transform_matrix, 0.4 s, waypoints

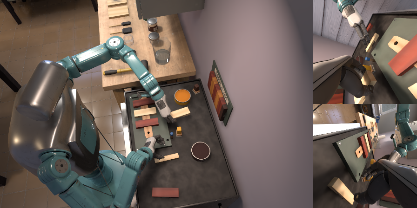R 479 -159 1033, 57 -5 -82, 10 99 0, 52, tips 15 13 124, 21 80 125, 4 80 125. L 554 9 1039, 39 7 -92, -17 99 0, 34, tips 15 -23 124, 21 -72 125, 4 -73 125. Base. Camera 465 -576 2126, 2 52 -85, 98 -16 -7
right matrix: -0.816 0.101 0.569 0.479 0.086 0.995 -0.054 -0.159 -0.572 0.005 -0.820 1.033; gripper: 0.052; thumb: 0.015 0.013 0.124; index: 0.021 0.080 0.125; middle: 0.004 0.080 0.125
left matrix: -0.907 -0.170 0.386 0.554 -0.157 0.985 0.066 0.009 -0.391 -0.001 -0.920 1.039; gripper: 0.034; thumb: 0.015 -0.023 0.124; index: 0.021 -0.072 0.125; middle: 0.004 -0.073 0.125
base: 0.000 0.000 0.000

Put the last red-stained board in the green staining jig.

right matrix: -0.816 0.106 0.569 0.483 0.087 0.994 -0.060 -0.261 -0.572 0.001 -0.820 1.023
left matrix: -0.918 -0.090 0.386 0.474 -0.082 0.996 0.037 -0.049 -0.387 0.002 -0.922 1.059; gripper: 0.019; thumb: 0.019 -0.055 0.113; index: 0.020 -0.051 0.119; middle: 0.004 -0.062 0.122
base: 0.000 -0.001 0.000
